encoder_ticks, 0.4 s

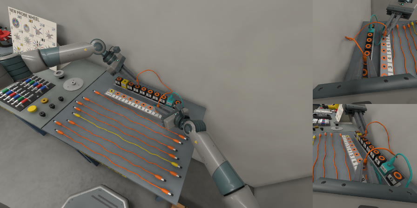R joints 51 47 -67 98 -92 30 -29, 692 -117 66, 43 75 -50, 87 -50 0, 13. L joints 69 30 -70 69 -78 58 -48, 779 78 104, 19 -69 -70, -96 -26 0, 13. Torso joints 721. Base. Camera 263 -250 682, 58 20 -79, 42 -90 8
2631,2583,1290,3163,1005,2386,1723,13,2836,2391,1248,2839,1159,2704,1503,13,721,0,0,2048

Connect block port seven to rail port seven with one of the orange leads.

2620,2572,1286,3144,1005,2380,1705,0,2821,2382,1253,2814,1169,2703,1471,0,720,0,0,2048
